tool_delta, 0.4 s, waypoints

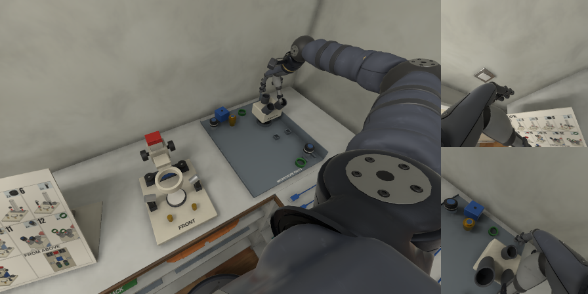R 206 488 679, 8 99 -13, -47 15 87, 96, tips 15 -10 124, 24 104 125, 6 104 125, -10 40 66, -21 39 60. L -475 201 176, 0 100 0, 65 0 -76, 96, tips 15 12 123, 21 -106 124, 4 -106 125, -13 -107 122, -28 -104 102. Base. Head -40 50. Camera 645, 0 77 64, 100 0 0

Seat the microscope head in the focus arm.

R502510557499501500500t500500500i500500500m500501500r500500500l500500500 L500500500 B500500500 E500499
